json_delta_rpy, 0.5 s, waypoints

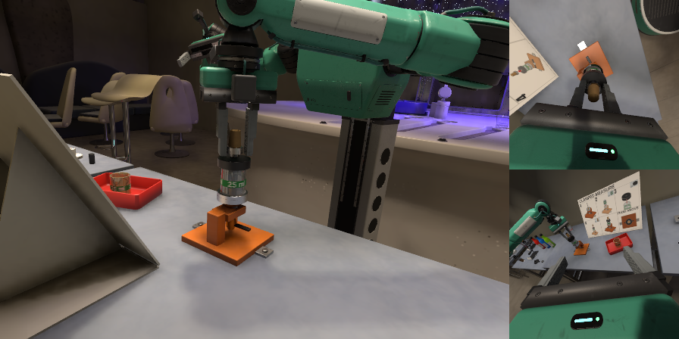R 537 -165 324, 69 63 -36, 57 -77 -28, 110. L 713 265 166, -1 -1 -100, -92 39 1, 32. Camera 1006 665 275, -62 -74 -28, -78 63 6

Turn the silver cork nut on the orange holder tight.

{"right": {"position": {"x": 0.1, "y": -0.2, "z": -0.2}}, "left": {"position": {"x": 0.2, "y": 0.1, "z": -0.9}, "rotation": {"roll": 0.7, "pitch": -0.4, "yaw": 63.6}}}
